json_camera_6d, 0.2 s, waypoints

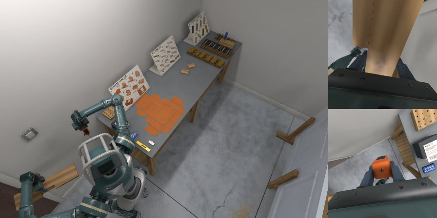R -638 148 1486, -15 42 90, 76 -53 38, 42. L -864 551 1348, -2 57 82, -55 -69 46, 76. Base. Camera 1614, 1 -57 -82
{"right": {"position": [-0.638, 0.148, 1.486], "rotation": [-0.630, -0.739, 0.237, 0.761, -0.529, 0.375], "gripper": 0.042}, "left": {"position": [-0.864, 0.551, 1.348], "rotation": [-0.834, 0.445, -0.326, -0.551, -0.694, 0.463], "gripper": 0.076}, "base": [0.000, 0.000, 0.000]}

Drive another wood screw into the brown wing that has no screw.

{"right": {"position": [-0.627, 0.103, 1.514], "rotation": [-0.604, -0.758, 0.247, 0.784, -0.507, 0.359], "gripper": 0.032}, "left": {"position": [-0.863, 0.549, 1.346], "rotation": [-0.834, 0.446, -0.323, -0.551, -0.693, 0.465], "gripper": 0.066}, "base": [0.000, 0.000, 0.000]}
